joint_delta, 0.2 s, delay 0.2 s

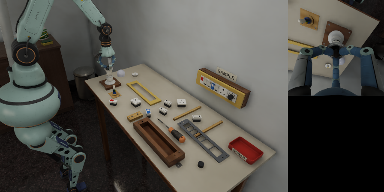R joints 4 19 119 1 34 -85, 400 -28 925, 0 1 -100, 17 98 0, 17, tips 0 -16 133, 15 9 132, -14 8 133. Torso joints 279. Base. Camera -70 -1150 1529, 45 69 -57, 83 -55 0

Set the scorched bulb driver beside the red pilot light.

R500500500500500500486t500506500i494496500m508495500 B500500500
